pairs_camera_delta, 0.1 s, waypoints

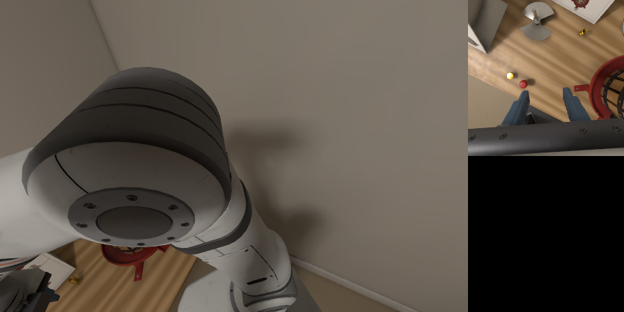R -401 338 372, -14 74 66, -17 -68 72, 52. Base. Camera 765, 0 -73 -68

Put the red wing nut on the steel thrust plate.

position x=-21 y=+110 z=-57 rotation rx=+0.2 ry=-9.9 rz=-12.5 | base forward=+1 left=+0 turn_left=+0.0
